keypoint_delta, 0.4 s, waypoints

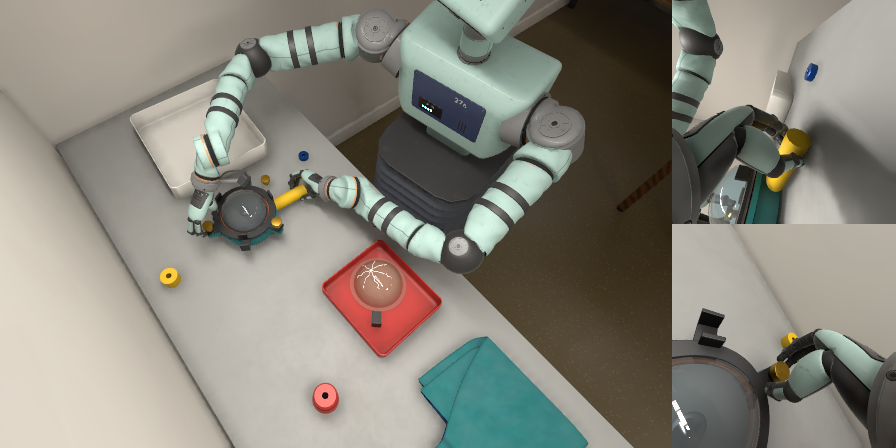R -301 895 486, 0 100 2, -52 2 -85, 33, tips 13 17 105, 18 62 106, 3 62 106. L -93 955 623, -54 84 -1, 56 35 -75, 25, tips 15 -20 104, 20 -58 105, 6 -58 105. Base. Camera 979, 1 88 48, 100 -1 0

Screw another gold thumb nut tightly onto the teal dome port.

R499499502455501506543499486t500499500i499500500m500500499 L499501500493496510510506488t510448462i496538478m498523489 B500500500
